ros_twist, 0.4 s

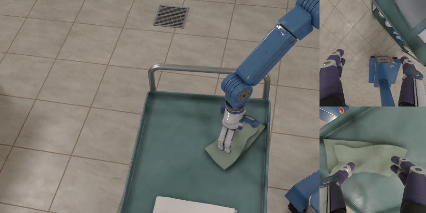R 619 -245 860, 2 0 -100, 90 44 2, 85, tips 0 -51 146, 12 50 147, -12 51 147. L 658 225 826, 0 0 -100, 0 -100 0, 126, tips 0 75 145, 12 -74 147, -12 -74 147. Camera 1274 558 2261, -29 -57 -77, -85 52 -7

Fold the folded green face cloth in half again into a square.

right_twist: {linear: {x: -0.012, y: -0.009, z: -0.002}, angular: {x: 0.00, y: 0.01, z: -0.41}}
right_gripper: {position: 0.094}
right_thumb: {thumb_x: 0.000, thumb_y: -0.012, thumb_z: -0.001}
right_index: {index_x: 0.000, index_y: 0.011, index_z: 0.000}
right_middle: {middle_x: 0.000, middle_y: 0.009, middle_z: 0.000}
left_twist: {linear: {x: 0.000, y: 0.000, z: 0.000}, angular: {x: 0.00, y: 0.00, z: 0.00}}
left_gripper: {position: 0.126}
left_thumb: {thumb_x: 0.000, thumb_y: 0.000, thumb_z: 0.000}
left_index: {index_x: 0.000, index_y: 0.000, index_z: 0.000}
left_middle: {middle_x: 0.000, middle_y: 0.000, middle_z: 0.000}
